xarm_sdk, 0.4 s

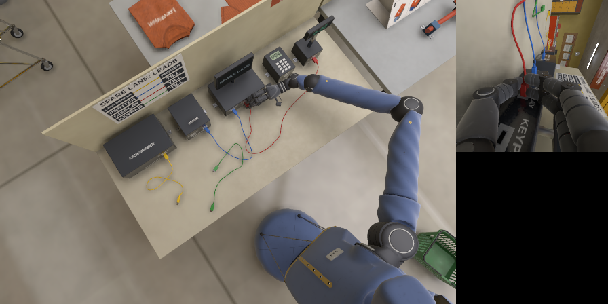R 898 -326 61, 33 91 -26, 6 26 96, 2, tips 0 -28 181, 15 -5 166, -15 -2 170. Base. Camera 633 99 1339, 12 -12 -99, -69 -72 1
arm.set_servo_cartesian([897.7, -325.6, 60.7, 105.3, 1.5, 160.4])
arm.set_gripper_position(13)
arm.move_thumb(0.0, -28.0, 180.7)
arm.move_index(15.2, -4.6, 165.6)
arm.move_middle(-15.2, -1.7, 169.7)
base.move(0.0, 0.0, 0.0)

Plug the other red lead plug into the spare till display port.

arm.set_servo_cartesian([896.7, -324.5, 60.8, 105.3, 1.5, 160.4])
arm.set_gripper_position(0)
arm.move_thumb(0.0, -9.5, 175.4)
arm.move_index(15.2, -18.6, 156.6)
arm.move_middle(-15.2, -14.7, 161.7)
base.move(-0.1, 0.1, 0.0)
